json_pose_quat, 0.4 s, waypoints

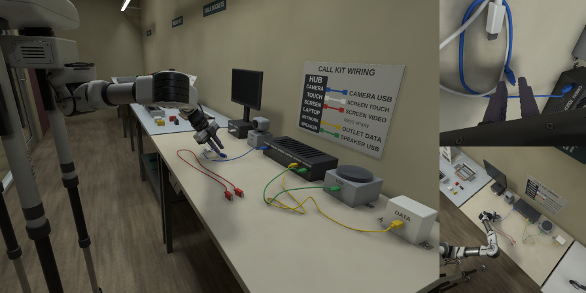R 742 105 41, 58 -6 -81, 71 52 47, 18. Base. Camera 488 -894 425, 23 91 -34, 97 -24 2
{"arm": {"position": [0.742, 0.105, 0.041], "rotation": [0.283, 0.472, 0.826, 0.124], "gripper": 0.018}, "base": [0.000, 0.000, 0.000]}

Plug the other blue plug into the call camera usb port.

{"arm": {"position": [0.744, 0.099, 0.026]}}
